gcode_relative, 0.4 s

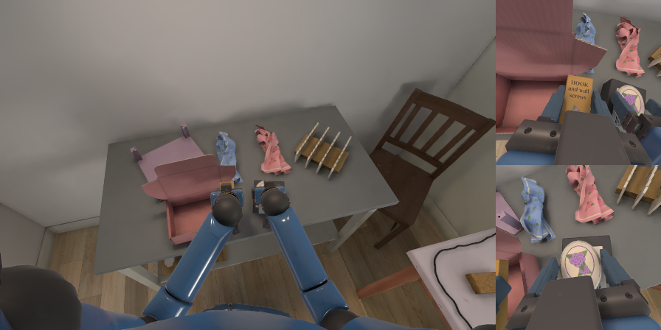R 548 -10 121, 63 11 -77, 17 -98 0, 80. L 502 122 161, 65 15 -74, 22 -97 0, 51. Base. Camera 104 10 891, 58 6 -81, 11 -99 0

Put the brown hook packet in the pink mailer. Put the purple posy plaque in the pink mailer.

T1 G91 G1 X0.0 Y0.0 Z0.0 A0.0 B0.0 C0.0 S79.0
T2 G91 G1 X0.0 Y0.0 Z0.0 A0.0 B0.0 C0.0 S49.1
M100 (base) -50.2 64.3 5.8
